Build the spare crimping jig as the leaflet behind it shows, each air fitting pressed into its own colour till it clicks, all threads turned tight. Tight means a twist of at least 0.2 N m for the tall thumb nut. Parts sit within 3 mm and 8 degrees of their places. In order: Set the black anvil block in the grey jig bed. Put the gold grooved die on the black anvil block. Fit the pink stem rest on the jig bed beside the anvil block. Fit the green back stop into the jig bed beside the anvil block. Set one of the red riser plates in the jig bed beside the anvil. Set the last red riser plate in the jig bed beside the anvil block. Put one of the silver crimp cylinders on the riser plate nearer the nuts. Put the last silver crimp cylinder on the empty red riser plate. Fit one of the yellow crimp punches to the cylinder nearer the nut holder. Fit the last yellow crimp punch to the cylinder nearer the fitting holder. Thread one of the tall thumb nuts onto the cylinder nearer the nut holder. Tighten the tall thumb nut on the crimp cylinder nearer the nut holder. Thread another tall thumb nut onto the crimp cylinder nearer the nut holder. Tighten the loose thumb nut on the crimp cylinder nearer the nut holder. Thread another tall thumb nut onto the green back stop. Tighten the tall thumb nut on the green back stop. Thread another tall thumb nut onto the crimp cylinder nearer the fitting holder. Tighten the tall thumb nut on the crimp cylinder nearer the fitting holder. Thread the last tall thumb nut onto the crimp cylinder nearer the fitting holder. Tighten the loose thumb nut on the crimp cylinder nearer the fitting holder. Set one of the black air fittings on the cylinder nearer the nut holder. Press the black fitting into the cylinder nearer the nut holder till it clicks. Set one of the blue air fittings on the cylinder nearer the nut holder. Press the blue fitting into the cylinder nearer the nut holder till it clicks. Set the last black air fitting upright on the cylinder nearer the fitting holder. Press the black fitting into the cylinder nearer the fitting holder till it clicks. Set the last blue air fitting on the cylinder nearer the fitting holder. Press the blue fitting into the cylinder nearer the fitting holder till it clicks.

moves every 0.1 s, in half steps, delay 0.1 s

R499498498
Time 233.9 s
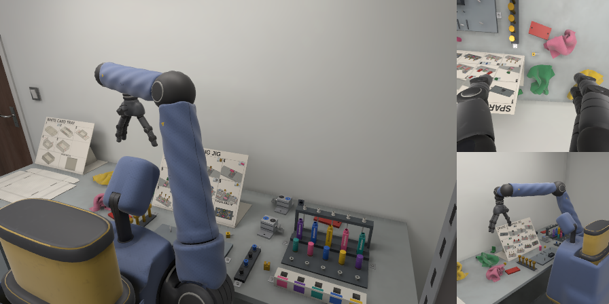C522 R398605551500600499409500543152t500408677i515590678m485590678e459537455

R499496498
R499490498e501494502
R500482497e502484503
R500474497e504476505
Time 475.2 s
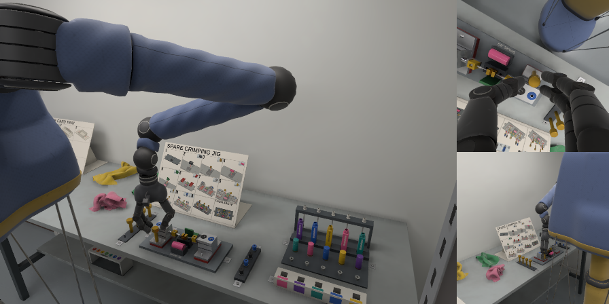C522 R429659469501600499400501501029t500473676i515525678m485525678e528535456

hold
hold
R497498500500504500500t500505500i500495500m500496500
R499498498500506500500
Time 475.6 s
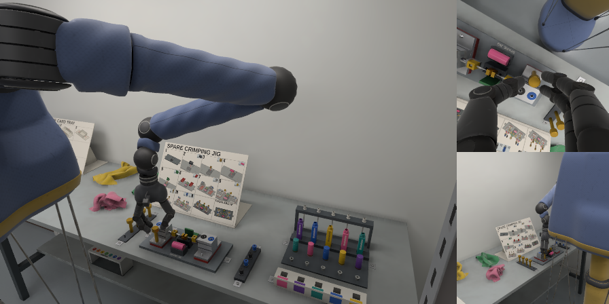C522 R429659469500600499400500501029t500473676i515525678m485525678e528535456

R499498498500508500500t500505500m500496500
R499498498500516500500t500505500i500495500m500496500
R497498500500536500500t500505500i500495500m500496500
R497498500500558500500t500505500i500501500m500496500
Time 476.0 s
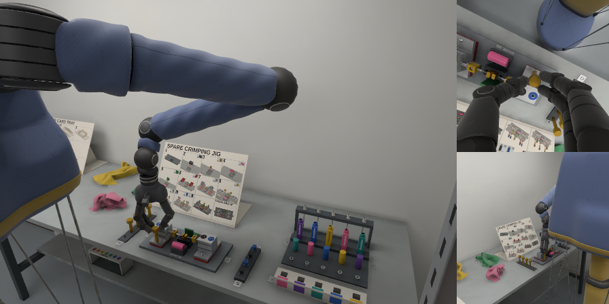C522 R429659469500600499400500508019t500479676i515520678m485520678e529535455

R497498500500578500500t500500501i500501500m500495500e503504488
R499498498499592498500t500499500m500495500
R498498497500600497500t500506497i500493498m500497498
R496498495502600499500t500518492i500484495m500491496e506508485
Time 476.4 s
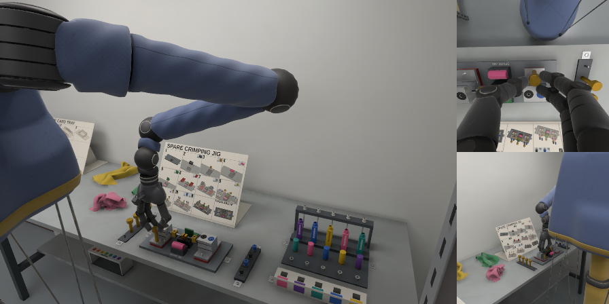C522 R429659469500600498418501557016t500480677i515521679m485517678e529536454

R496498495502600499500t500527487i500478491m500482491
R496498498500600500500t500528486i500477491m500480491
R497498500500600500500t500525487m500479491e506506485
R497500500500596500500i500478491m500482492
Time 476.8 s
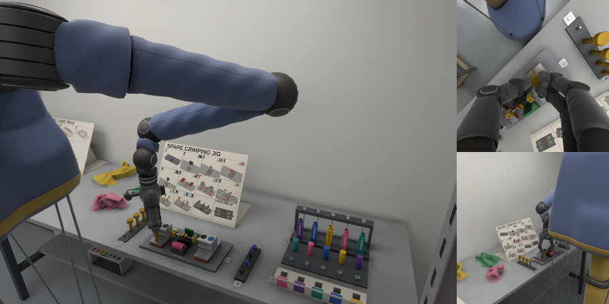C522 R429658468500600498476502597008t500485675i515518678m485514676e529539453

R499504498502562499500t500518491i500482492m500486494
Rt500517492i500482492m500486494
hold
Rt500518491i500481492m500485493
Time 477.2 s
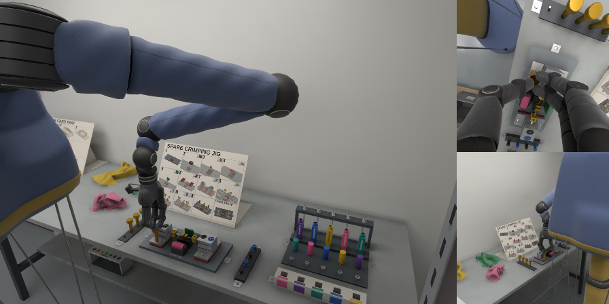C522 R429658468500600499520501598000t500491673i515515677m485511676e529539452

R499506498
R497506500499496498500t500510495i500488495m500492496
R496506501500486500500t500495501i500500499m500504500
R496506501500470500500t500484504i500509501m500512502
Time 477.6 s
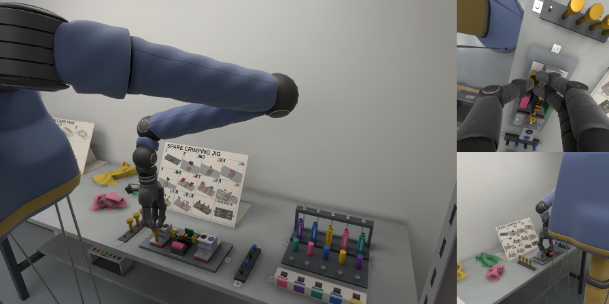C522 R429658468500600498517502599000t500491673i515515677m485511676e529539452

R496506498500452500500t500482504i500511501m500515502
R498506497500428500500t500480505i500512502m500512502e502492499
R499506496500408500500t500479506i500505501m500505501
R499502498500400500500t500489502i500501500
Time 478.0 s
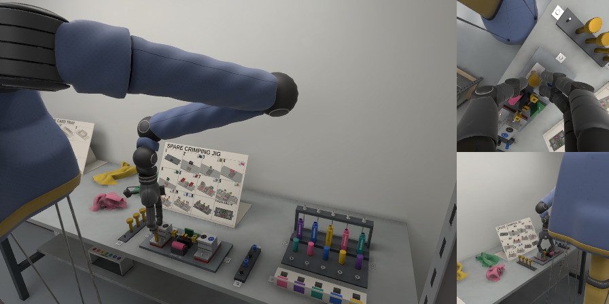C522 R428658469500600498477502597028t500475676i515525678m485524678e529538453

R499498498500400500500t500501500
R498496501500402500500t500505499e503490498
R498498501500400500500i500499500
R498498501500402500500e503486500
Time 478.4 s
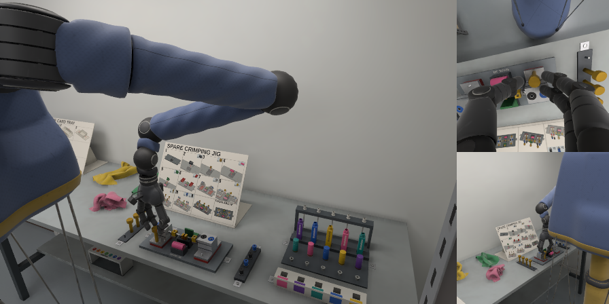C522 R429659469500600498418501557030t500472677i515525678m485525678e529537454

R498498501500404500500
R498496501500426500500t500501500
R497498500500464500500
hold
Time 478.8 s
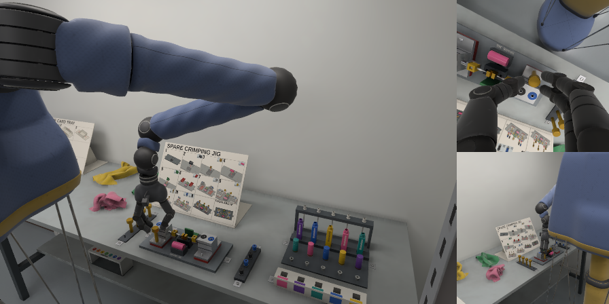C522 R429659469500600498400500502029t500473677i515525678m485525678e528535455

hold
Rt500501500i500499500m500499500
R499498498500504500500t500505500i500495500m500495500
R499498498502506499500
R499498498502508499500t500505500i500495500m500495500
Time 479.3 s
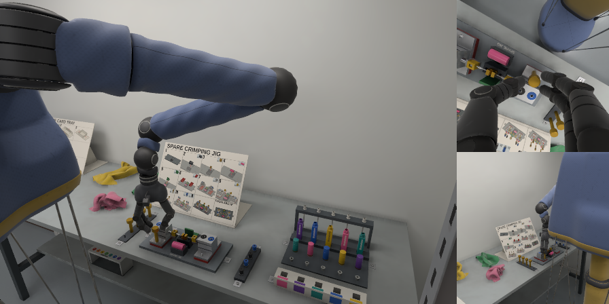C522 R429659469500600498400500502026t500475677i515523678m485524678e529535455

R496498498500516500500t500505500i500495500m500495500
R497498500500536500500t500505500i500499500m500495500e505498491
R499498498500558500500t500505500m500499500
R499498498500578500500t500505498i500495498m500496498
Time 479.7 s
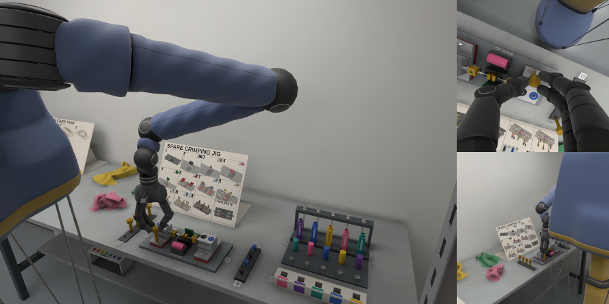C522 R429659469500600499401500516015t500481677i515519679m485519679e529536455

R499498498500594500500t500515493i500485495m500488495e506506485
R497498500500598500500t500524487i500478491m500480491
R497498500502600499500t500525486i500477490m500477490
R498498501502600499500t500524487i500479491m500479491e505506486
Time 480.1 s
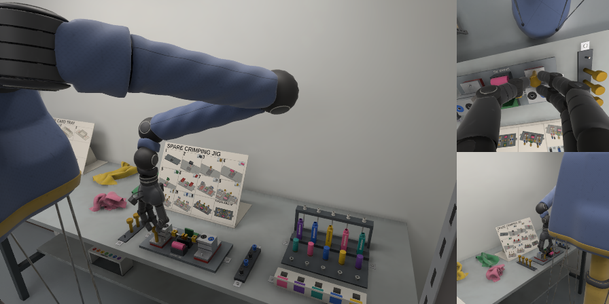C522 R429659468500600498429501571011t500484676i515517678m485517678e529537453

R500500500502602499500t500523488
R502502499500602500500t500515493i500485493m500482493
R503504498500596500500t500515493i500485493m500482492e505508484
R506506498500562497500
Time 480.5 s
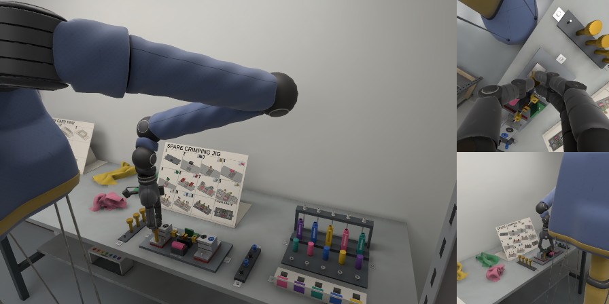C522 R428658468499600499494501600000t500491671i515510676m485516677e529539452

R506506498500526497500t500516492i500489494m500480491
hold
hold
R509504498t500513494i500492495m500482493
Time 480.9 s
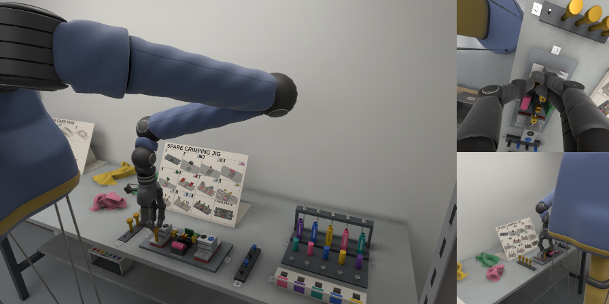C522 R427658468499600499520501598000t500492672i515507675m485517677e529539452

R509500498t500501499i500502499m500492497
Rt500487504i500514502m500504500
Rt500482505i500518503m500508501
Rt500480506i500521504m500509502
R509496498t500484504i500522504m500509502
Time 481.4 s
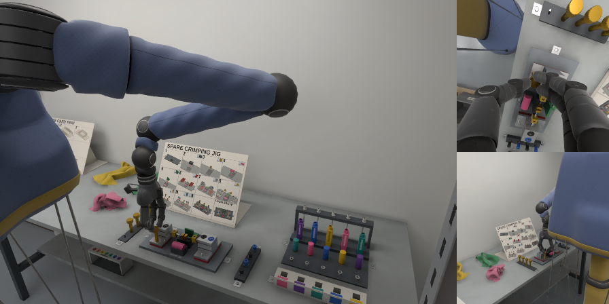C522 R427658468499600499520502598012t500480675i515510674m485521677e529539452

R508478501500494497500t500496501i500523505
R508460504500482497500t500501500i500525505m500501500e502450519
R492456506500460497500i500505502m500498500e495436542
R481462512500440497500i500495500e488446547
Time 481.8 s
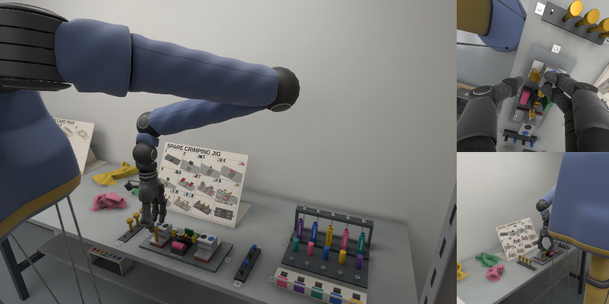C522 R429653468500600499512501599035t500473677i515533679m485527678e530535453

R473466514499426498500i500491499e485466539
R469470519499412498500e484474538
R467472523499398498500e476476544
R464478525499390498500e470482546
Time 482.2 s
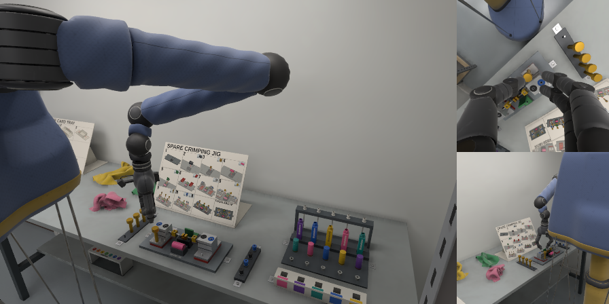C522 R424646472501600499455501590029t500474677i515525678m485525678e525526464

R462482526500390500500e471484540
R462486526500392500500e471486538
R463490524502394499500e476490534
R463492524502394499500e474492532
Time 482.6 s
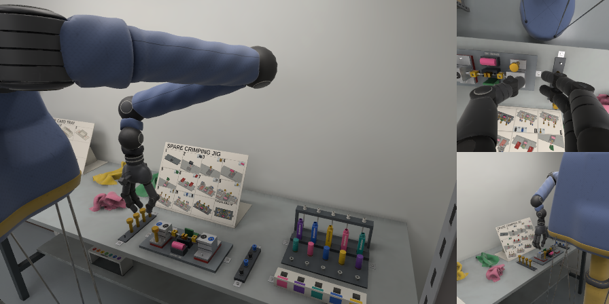C522 R417643477501600500405501531029t500474677i515525678m485525678e517523475

R465494524499394498500e478492530
R465496524499396498500e476494528
R467498523500398500500e477494523
R467500523500398500500
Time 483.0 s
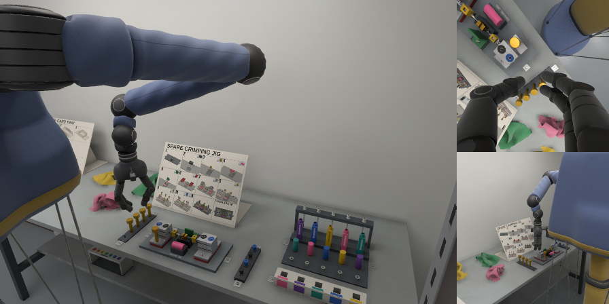C522 R410643483501600500410501457029t500474677i515525678m485525678e510521483

R467504523500400500500
R466508521502402499500e479520516
R469512522502404499500e480524513
R470518520500406500500e481518512
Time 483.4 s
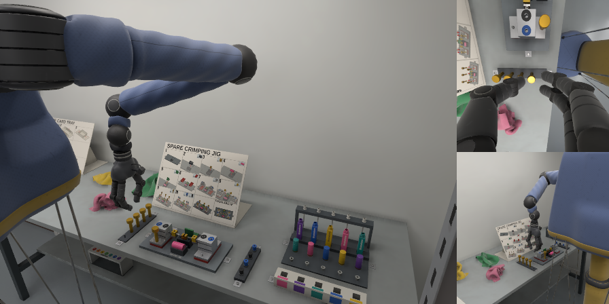C522 R403644488500600500461501408029t500474677i515525678m485525678e504522489

R473524518499406498500e482510516
R475530514500404500500e478512514
R480536510502406499500
R486542508502408499500
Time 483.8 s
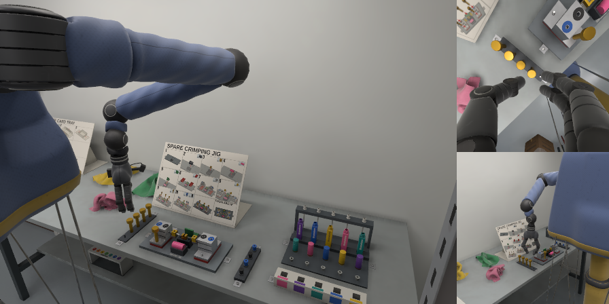C522 R399650491500600500528500404029t500474677i515525678m485525678e498525494

R491542505500424500500
R496536501500450500500
R497524500500476500500
hold
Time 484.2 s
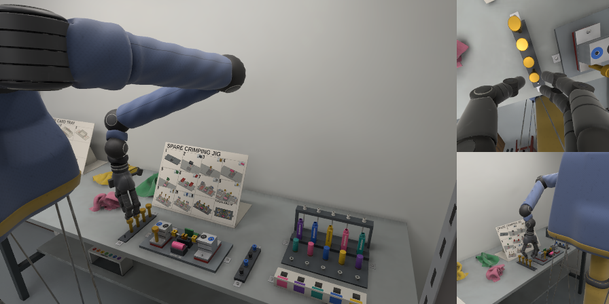C522 R397659492500600500569500428029t500474677i515525678m485525678e496529495

R497500500502498499500
hold
hold
hold
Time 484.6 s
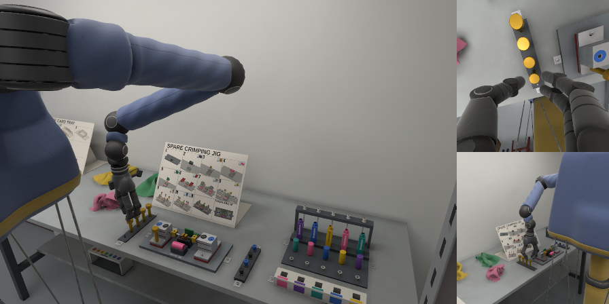C522 R397660492501600500570500429029t500474677i515525678m485525678e495530495

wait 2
R496512498498500501500
R496524498
R499528498498500501500
R497520500
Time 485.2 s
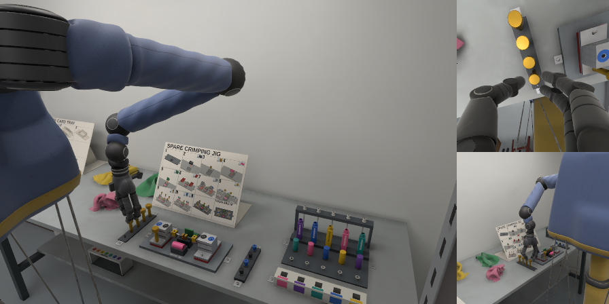C522 R397662492500600499570499429029t500474677i515525678m485525678e495533494

R496512498
R497502500
hold
hold
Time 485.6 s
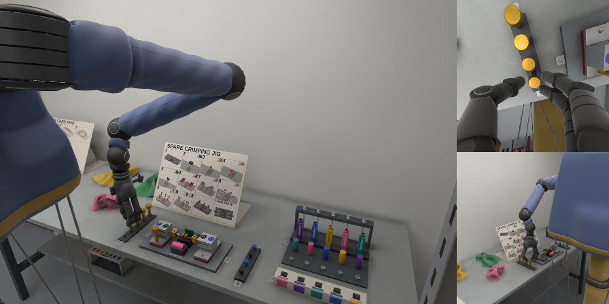C522 R397666492500600499570500429029t500474677i515525678m485525678e496535493

Rt500505500i500495500m500495500
Rt500506500m500494500
Rt500506500i500495500
Rt500506500i500494500m500494500
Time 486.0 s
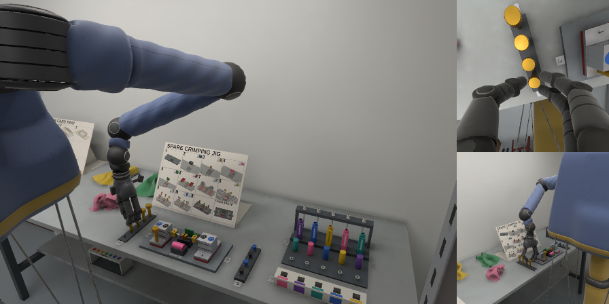C522 R397665492499600499570500429020t500478677i515521678m485520678e496535493

Rt500506500i500495500m500494500
Rt500501500i500495500m500499500
Rt500504498i500497499m500496498
Rt500510496i500493497m500492497
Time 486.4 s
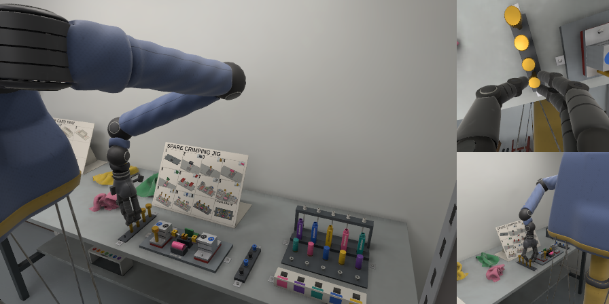C522 R397665492499600499570500429016t500480678i515518679m485519679e496535493

Rt500515494i500491496m500489496
Rt500512496i500493497m500491497
Ri500492497m500491497
hold
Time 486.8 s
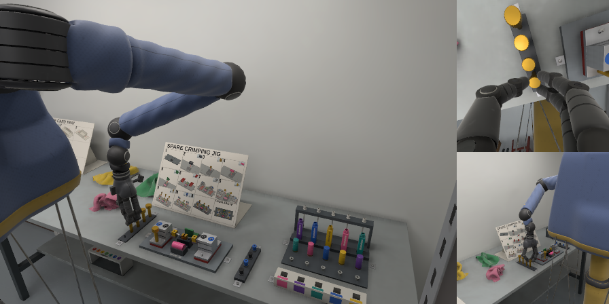C522 R397665492499600499570500429013t500482677i515518678m485518678e496535493

hold
R499476498499498498500
R499452498499494498500e503460508
R503428498500478500500t500511495i500491496e514436505
R514414495500460500500t500512495i500490496m500490496e522420499
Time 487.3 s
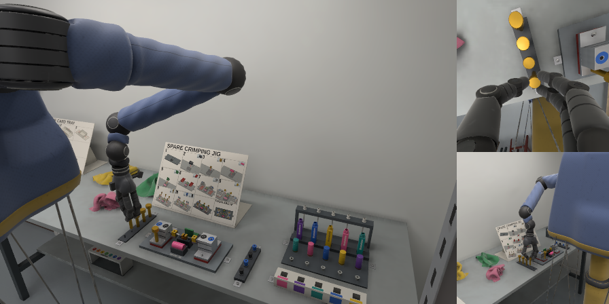C522 R398659492500600499573499432013t500482677i515518678m485518678e496531494

R532410493500446500500t500514494i500489496m500489496
R550412492500438500500t500515494i500488496m500487495
R570420489500428497500
R586428487500422497500
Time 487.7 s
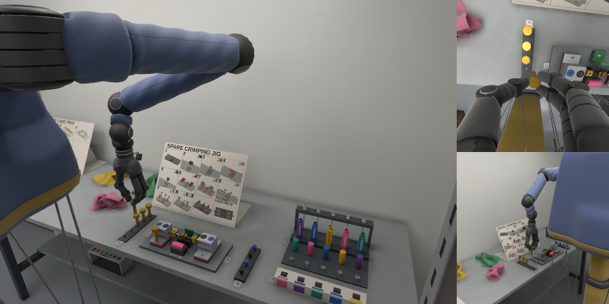C522 R406641491500600499594500466012t500482677i515517678m485517678e502514492

R593448486499420498500
R596474487499422498500e587458400
R589506487499426498500e573482408
R574544491499428498500e557518426
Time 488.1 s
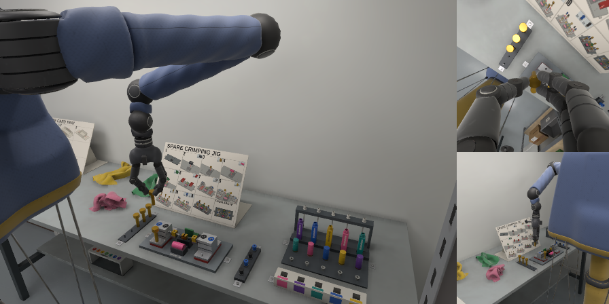C522 R426633488500600500598500522012t500482677i515517678m485517678e519501475

R554572494500432497500
R531592494500440497500
R513578497500454500500e511552481
R502560499500472500500e504540492
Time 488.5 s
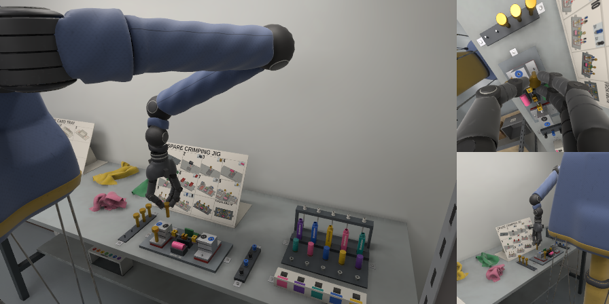C522 R436648488500600500578500563012t500482677i515517678m485517678e527508465

R499540498502486499500e502526496
R496518498502494499500
hold
hold
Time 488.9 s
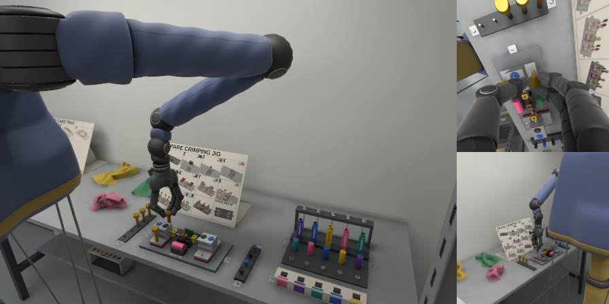C522 R436656487500600500571500570012t500482677i515517678m485517678e526514465

hold
hold
R497498500
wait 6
R497500500
R497502500498498501500
R497502500
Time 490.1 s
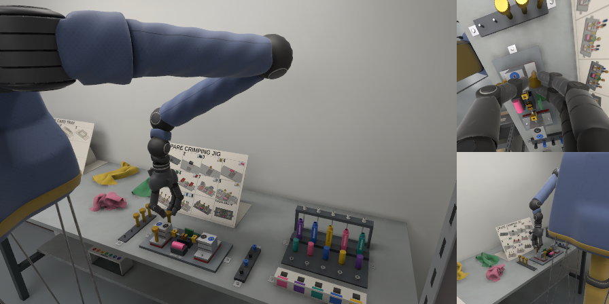C522 R436656487500600500571500570012t500482677i515517678m485517678e526514465

R497502500
R497504500
R497506500
R496506498
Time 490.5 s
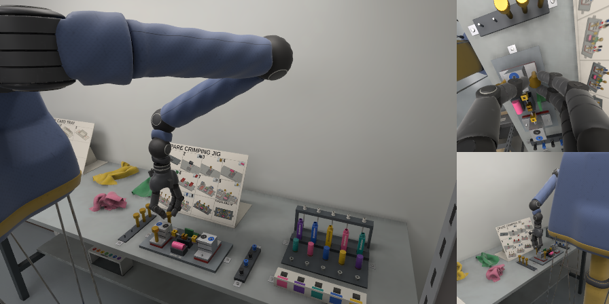C522 R437657488500600499571501571012t500482677i515517678m485517678e526515465

R496504498499504498500
R497502500500524500500
R497500500500550500500
R497498500500576500500
